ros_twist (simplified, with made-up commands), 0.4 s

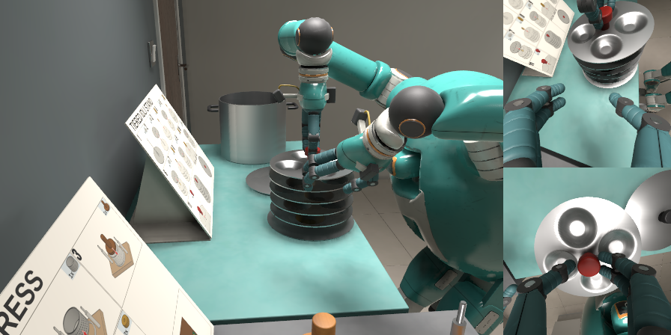R 396 70 1056, -1 0 -100, -19 -98 1, 33, tips 0 -26 146, 12 24 146, -12 24 147. L 403 239 1044, 30 -64 -71, -95 -10 -30, 64, tips 0 41 145, 12 -40 147, -12 -40 147. Base. Camera 618 931 1356, -10 -93 -36, -99 11 -2

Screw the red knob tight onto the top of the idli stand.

right_twist: {linear: {x: -0.002, y: -0.002, z: 0.000}, angular: {x: 0.04, y: 0.00, z: 2.19}}
right_gripper: {position: 0.033}
right_thumb: {thumb_x: 0.000, thumb_y: 0.000, thumb_z: 0.000}
right_index: {index_x: 0.000, index_y: 0.000, index_z: 0.000}
right_middle: {middle_x: 0.000, middle_y: 0.000, middle_z: 0.000}
left_twist: {linear: {x: 0.000, y: 0.000, z: 0.000}, angular: {x: 0.00, y: 0.00, z: 0.00}}
left_gripper: {position: 0.065}
left_thumb: {thumb_x: 0.000, thumb_y: 0.000, thumb_z: 0.000}
left_index: {index_x: 0.000, index_y: 0.000, index_z: 0.000}
left_middle: {middle_x: 0.000, middle_y: 0.000, middle_z: 0.000}
cmd_vel: {linear: {x: 0.000, y: 0.000}, angular: {z: 0.000}}
